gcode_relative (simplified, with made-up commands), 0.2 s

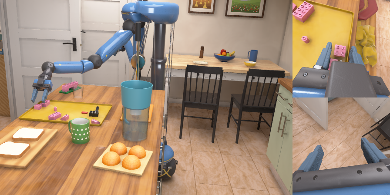R 311 -540 101, 43 -60 -67, -54 -77 34, 94. L 487 835 51, -4 77 -64, 100 6 0, 46. Base. Camera -237 2289 599, 8 -95 -32, -99 -10 5

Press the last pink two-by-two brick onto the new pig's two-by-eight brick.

T2 G91 G1 X-0.2 Y6.1 Z-8.4
